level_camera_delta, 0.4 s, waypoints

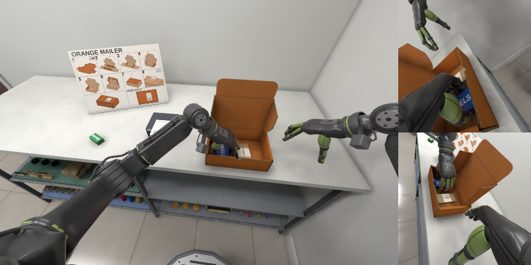R 345 423 337, -1 100 -1, -62 0 78, 96, tips 15 -14 122, 21 107 124, 4 108 124, -13 108 121, -28 105 101. L 94 514 381, 0 100 9, -100 0 2, 46, tips 15 -14 125, 22 -75 126, 4 -76 125, -13 -76 121, -27 -89 109. Base. Head 7 46. Camera 1338, 0 72 70, 100 0 0

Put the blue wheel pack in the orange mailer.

R501500500t500500499m500500500r500500500l500500500 L499503499500500500486t500494499i500502499m500501500r500501500l500499500 B500500500
